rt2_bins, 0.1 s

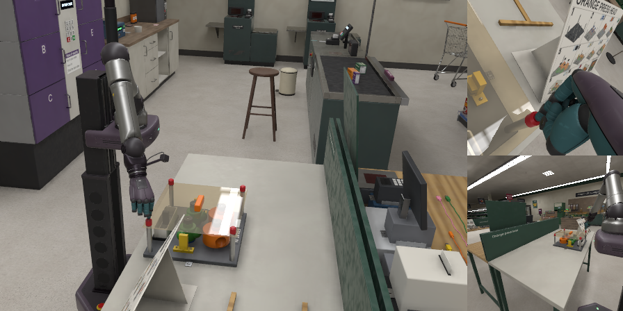R 296 -528 160, 1 -2 -100, 51 -86 2, 0, tips 21 44 80, 18 43 123, 6 44 74, -10 40 66, -22 39 60. Base. Camera 722 -1766 964, -11 91 -40, 99 13 4

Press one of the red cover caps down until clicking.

0 128 128 133 128 128 128 255 128 128 128 128 129 128 128 128 128 128 128 128 128 128 128 128 128 128
